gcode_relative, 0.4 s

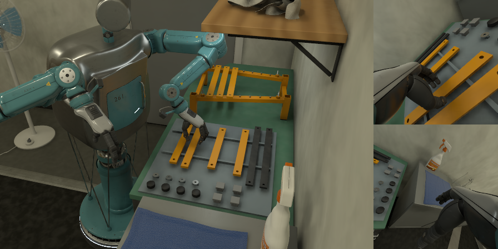R 401 -340 263, 0 0 -100, 98 -21 0, 96, tips 15 -12 123, 21 106 124, 4 106 125. L 432 77 46, 0 0 -100, -94 -33 0, 34, tips 15 -22 124, 24 -71 126, 6 -71 125. Base. Camera 1017 -815 852, -47 68 -57, 82 57 -1

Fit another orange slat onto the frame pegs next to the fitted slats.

T2 G91 G1 X-0.1 Y0.5 Z-10.1 A0.0 B0.0 C0.0 S34.3
